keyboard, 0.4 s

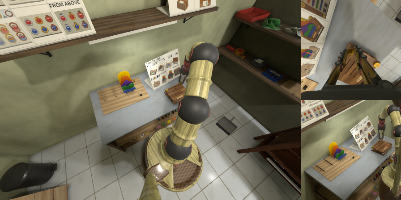R 318 772 713, 0 100 1, 90 0 -44, 24. Base. Camera 874, 0 85 53, 100 0 0

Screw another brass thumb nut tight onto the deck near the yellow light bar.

> a1 x23
